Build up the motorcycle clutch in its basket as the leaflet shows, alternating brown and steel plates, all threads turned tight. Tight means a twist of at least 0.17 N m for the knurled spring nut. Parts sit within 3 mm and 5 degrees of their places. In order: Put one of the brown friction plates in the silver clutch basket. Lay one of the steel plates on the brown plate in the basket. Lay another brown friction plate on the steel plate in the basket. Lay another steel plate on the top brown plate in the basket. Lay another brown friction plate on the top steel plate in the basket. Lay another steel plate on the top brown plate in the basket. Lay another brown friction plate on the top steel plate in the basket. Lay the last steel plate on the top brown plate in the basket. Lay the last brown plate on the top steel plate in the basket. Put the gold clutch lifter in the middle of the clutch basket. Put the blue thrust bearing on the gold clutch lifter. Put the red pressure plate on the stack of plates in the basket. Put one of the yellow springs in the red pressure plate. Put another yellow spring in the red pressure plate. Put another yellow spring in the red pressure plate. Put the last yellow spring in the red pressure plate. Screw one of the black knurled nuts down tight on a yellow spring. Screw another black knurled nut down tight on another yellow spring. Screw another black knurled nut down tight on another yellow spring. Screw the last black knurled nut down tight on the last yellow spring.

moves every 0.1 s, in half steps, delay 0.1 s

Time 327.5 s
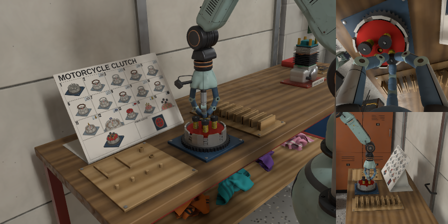C521 R525598494501600500512499599016t500484646i514506645m486510646e562471447

hold
Ri472500486m520476482
Rt500516491i475497486m521480483
Rt500508496i488500495m510491494
R502498499t500499500i501500500m499500500
R502496499t500497500i502501500m498501500
R501492502t500496500i503502500m496501500
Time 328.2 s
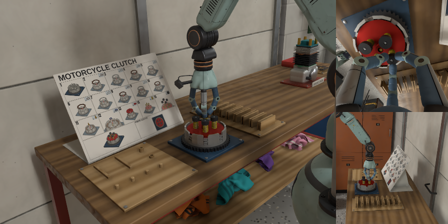C521 R525598493501600500512499599018t500484646i515506646m485511647e562470447

R501476502t500487500i510508500m488505500
R500458500t500486500i513510500m487506500
R506438493i510508501m490504500
R513424484
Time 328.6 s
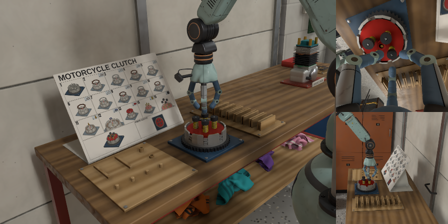C521 R526591494500600501513499599043t500470646i526514646m474516647e564468445

R523418473
R532424462t500499501
R530440463
R522456471
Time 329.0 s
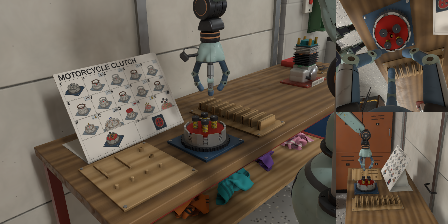C521 R531574487500600501513499599050t500467646i529516647m471517647e574459433

R513474484
R505490496
hold
R500500500
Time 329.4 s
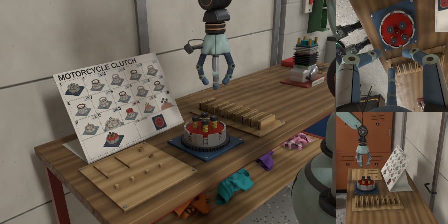C521 R534569484500600501513499599050t500467647i529516647m471517647e578456428

hold
hold
hold
hold
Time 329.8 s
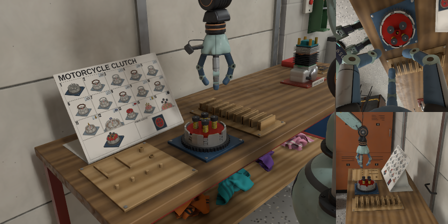C521 R534569484500600500513500599050t500467647i529516647m471517647e578456428

hold
hold
hold
hold
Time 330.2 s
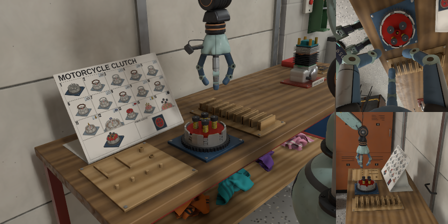C521 R534569484500600500513500599050t500467647i529516647m471517647e578456428

hold
hold
hold
hold
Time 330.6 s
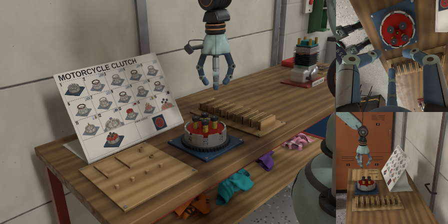C521 R534569484500600500513500599050t500467647i529516647m471517647e578456428

done
